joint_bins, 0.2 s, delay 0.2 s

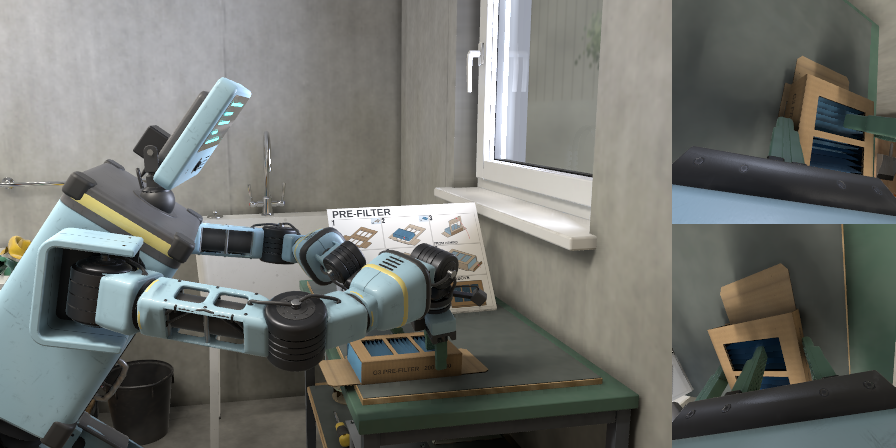R joints 114 26 -67 63 83 -85 -146, 688 -160 818, 14 31 -94, 4 -95 -31, 50. L joints 116 11 -83 84 -130 73 83, 654 -35 809, 58 -17 -80, 4 -97 24, 0. Torso joints 270. Base. Camera 311 -1313 1294, 15 97 -17, 99 -16 -1

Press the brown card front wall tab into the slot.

128 129 128 129 128 128 128 105 133 137 129 142 135 138 129 0 128 128 128 128
